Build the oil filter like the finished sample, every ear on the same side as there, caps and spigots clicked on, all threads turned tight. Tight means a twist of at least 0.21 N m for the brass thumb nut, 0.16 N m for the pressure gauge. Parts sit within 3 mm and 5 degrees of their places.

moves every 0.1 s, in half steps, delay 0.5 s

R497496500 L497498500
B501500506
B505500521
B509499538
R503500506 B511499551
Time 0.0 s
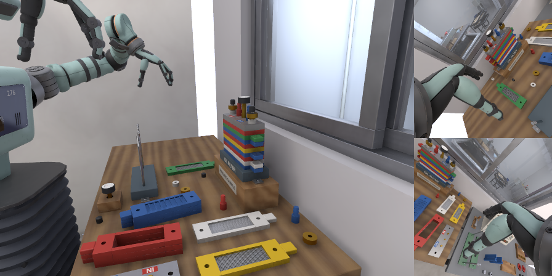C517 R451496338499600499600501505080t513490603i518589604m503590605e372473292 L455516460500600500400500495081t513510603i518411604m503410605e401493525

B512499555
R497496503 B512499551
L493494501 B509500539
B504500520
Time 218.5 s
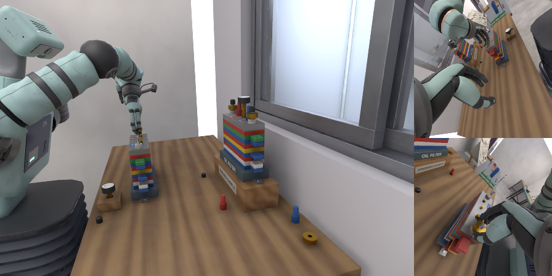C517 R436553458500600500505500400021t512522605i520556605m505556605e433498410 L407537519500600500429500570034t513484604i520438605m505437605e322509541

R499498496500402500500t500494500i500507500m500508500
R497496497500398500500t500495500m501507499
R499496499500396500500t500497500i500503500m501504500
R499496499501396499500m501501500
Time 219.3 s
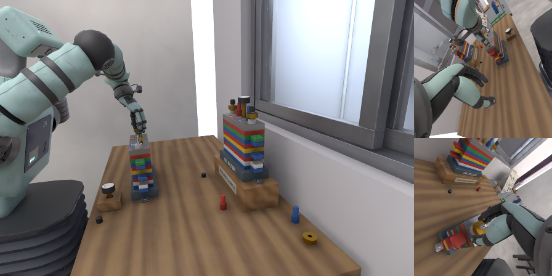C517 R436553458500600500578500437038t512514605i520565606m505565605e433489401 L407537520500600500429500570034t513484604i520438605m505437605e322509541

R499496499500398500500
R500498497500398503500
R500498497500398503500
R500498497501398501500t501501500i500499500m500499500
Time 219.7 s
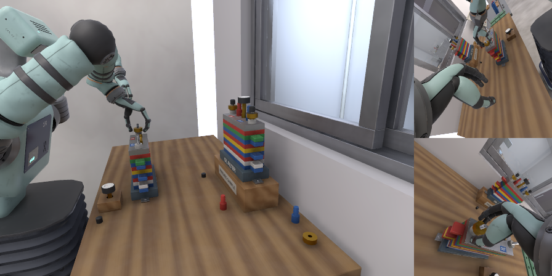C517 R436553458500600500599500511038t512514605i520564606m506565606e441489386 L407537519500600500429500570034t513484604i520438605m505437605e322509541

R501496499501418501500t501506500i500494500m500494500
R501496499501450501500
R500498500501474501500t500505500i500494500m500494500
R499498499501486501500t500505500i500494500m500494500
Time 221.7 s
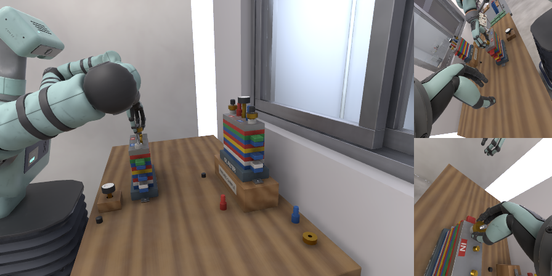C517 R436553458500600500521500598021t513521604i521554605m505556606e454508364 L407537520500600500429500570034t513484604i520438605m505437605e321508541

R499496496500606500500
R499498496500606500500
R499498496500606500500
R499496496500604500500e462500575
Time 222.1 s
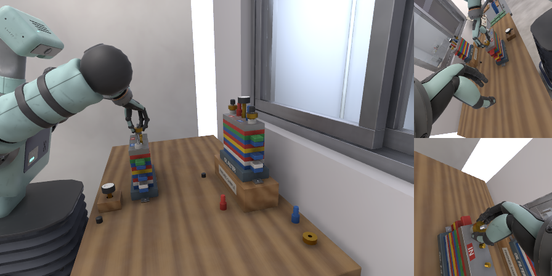C517 R436553458499600500573500568020t513522604i521554605m505556606e449498375 L407537520500600500429500570034t513484604i520438605m505437605e321508541

R499496496500604500500
R497498494500606500500
R496498496500606500500
R496496496500602500500
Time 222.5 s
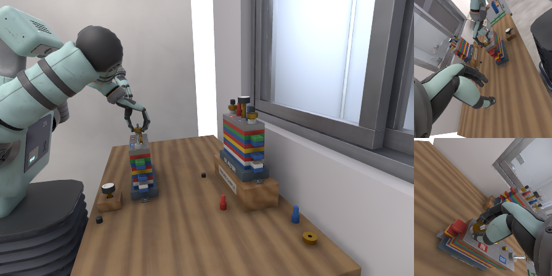C517 R437553458499600500600501494020t513522604i521554605m505556606e439490393 L407537520500600500429500570034t513484604i520438605m505437605e322508541

R496496496500584500500
R496496496500562500500t504515496i498493498m500491496
R494496497500532500500t502506499i499497499m500496499
R494498497501504501500t501499500i500501500m499500500
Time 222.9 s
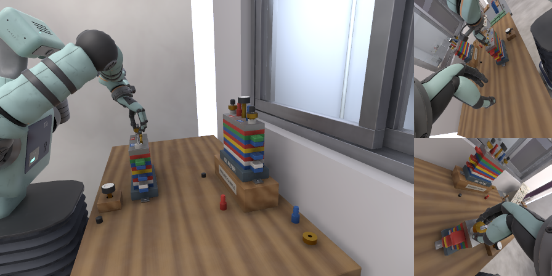C517 R437553458500600500565500424020t511522604i521554605m505556606e433493406 L407537520500600500429500570034t513484604i520438605m505437605e322509541

R494496497501486501500t501498500i500501500m499501500
R496498496500472500500t501498500i500502500m500501500
R497498497500438500500t500498500i500502500m500502500
R499498499500402500500t500495500i499505500m500505500
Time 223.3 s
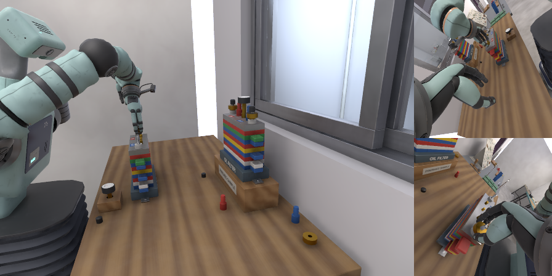C517 R437553458501600500514500401020t509522604i521553605m506557606e431496410 L407537519500600500429500570034t513484604i520438605m505437605e321509541

R500498497500386500500t501493500i499509499m500506499
R499496496500384500500t502496500
R499496496500386500500i499504500e535492436
R499498499499386501500
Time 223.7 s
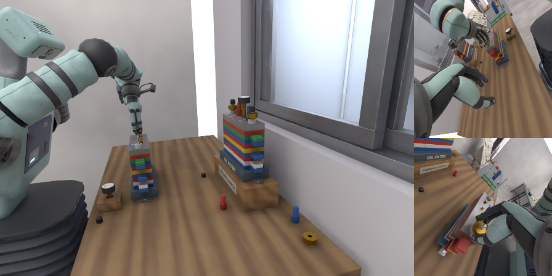C517 R436553458501600500528500404026t511519604i521557606m505559606e431493408 L407537520500600500429500570034t513484604i520438605m505437605e321509541

R499498499499386501500i500499500
R497496497501388501500i500499500
R499496496501388501500
R499498496500386500500e554562410
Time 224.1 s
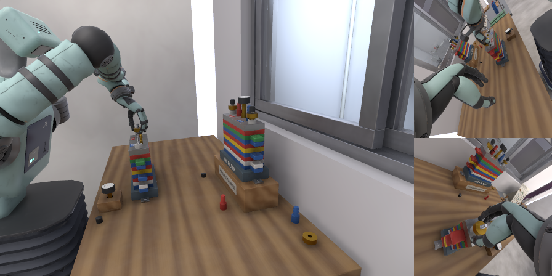C517 R436553458500600500591500458038t512514604i520565605m505564605e436489396 L407537519500600500429500570034t513484604i520438605m505437605e322509541

R500498497501386501500
R501498499501392501500t500502500i500498500m500498500
R501498499501420501500t500505500i500495500m500495500
R501496499501454501500m500495500
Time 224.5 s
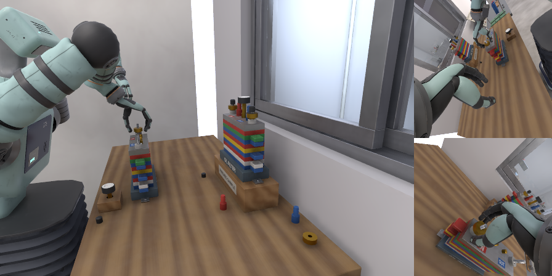C517 R436553458500600500590500543038t512514604i520565605m505565605e446493378 L407537520500600500429500570034t513484604i520438605m505437605e322509541

R499496499501478501500t500504500i500495500m500495500
R499498499500488503500t500503500i500495500m500495500
Rt500503500i500495500m500495500
R500498497500500500500t500499500i500495500m500495500
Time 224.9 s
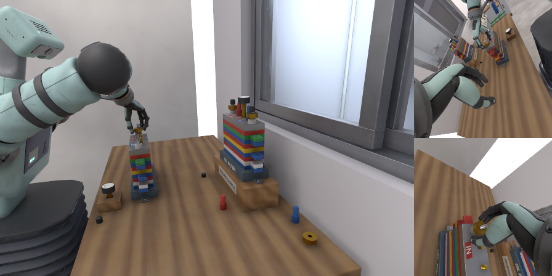C517 R436553457501600500530500595036t512515604i520564605m505564605e453505364 L407537519500600500429500570034t513484604i520438605m505437605e321509541

Rt501500500i500499500m500499500
Rt501507499i499497499m500497498
Rt501516496i499494498m500494497
R499498496500510500500t502525492i498489496m500489495
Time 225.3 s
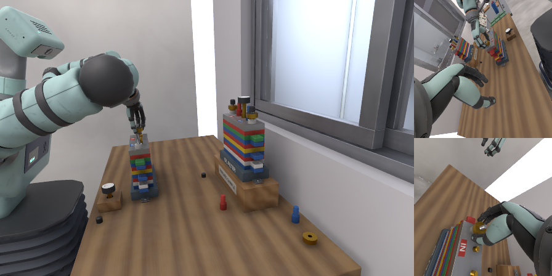C517 R436553458500600500513500599026t512519604i520557605m505558605e454507363 L407537520500600500429500570034t513484604i520438605m505437605e321509541

R499498496500524500500t503529489i498486495m499486494
R497496497500540500500m499486494
R499496499500552500500t505528489i498485495m499485494
R500496497500558500500
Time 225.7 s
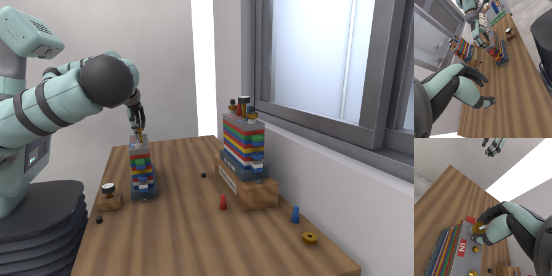C517 R436553458500600500513500599023t513520604i520555605m505556605e454507363 L407537520500600500429500570034t513484604i520438605m505437605e321509541

R500496497500558500500t509528489
R500496497500546500500
R500496497500530500500
R499496496500522500500t511528489
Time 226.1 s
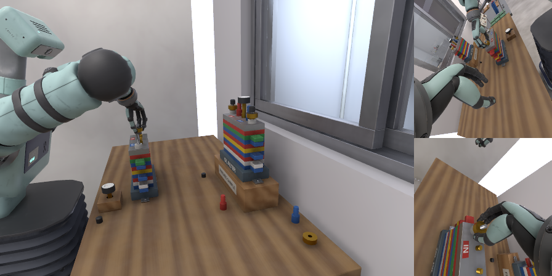C517 R436553458500600500540500592020t508522604i520554605m505556605e452503366 L407537520500600500429500570034t513484604i520438605m505437605e321509541

R499496496500520500500
R500498497500520500500
R499496496499522499500t512528489i497486495
R499496496499522499500
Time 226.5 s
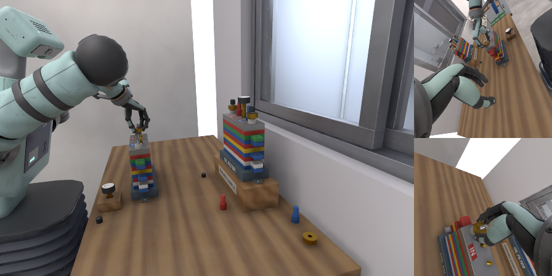C517 R436553458499600500568500573020t507522604i521554605m505556605e449498371 L407537520500600500429500570034t513484604i520438605m505437605e322509541

R500498497500520500500
R499496496500520500500
R499496496500522500500t513529488
R499498496500522500500
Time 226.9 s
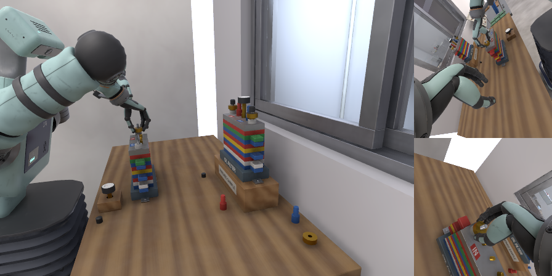C517 R436553458500600500578500562020t508522604i521554605m505556605e448495375 L407537519500600500429500570034t513484604i520438605m505437605e322509541

R499496496500524500500
R497496497500536500500
R499498499500550500500
R500498494500544500500t505527489i497485494m500484493
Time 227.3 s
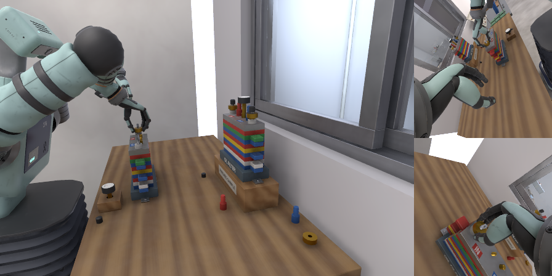C517 R436553458500600500587500550020t509522604i520554605m505556605e446493378 L407537520500600500429500570034t513484604i520438605m505437605e322509541

R499496493500532500500
R500498492500524500500
R500498492500522500500
R497496492500522500500t504527489i498487496
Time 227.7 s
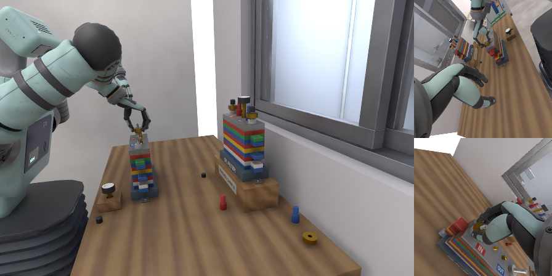C517 R436553458500600500597500526018t517523604i520553605m505556605e442490385 L407537520500600500429500570034t513484604i520438605m505437605e321509541

R497496492500522500500
R497498492500522500500
R497498492500522500500
R499496496500498500500
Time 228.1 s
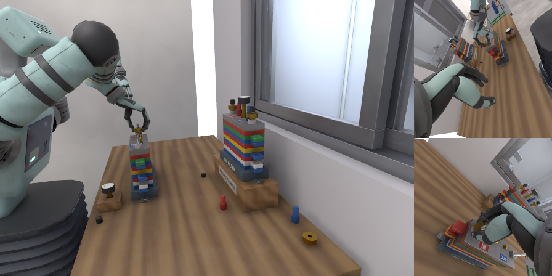C517 R436553458500600500600500506018t516523604i520553605m506556605e440489389 L407537520500600500429500570034t513484604i520438605m505437605e322509541

hold
hold
hold
hold
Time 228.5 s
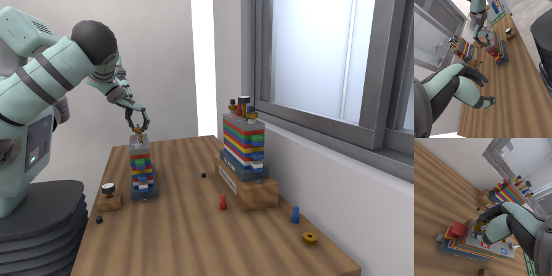C517 R436553458500600500600500491018t514523604i521552605m506557606e438488392 L407537520500600500429500570034t513484604i520438605m505437605e322509541

R499496490500526500500t504527489i497488495m499482492
R499494487500550500500
R497494489499560501500
R497494489501560501500
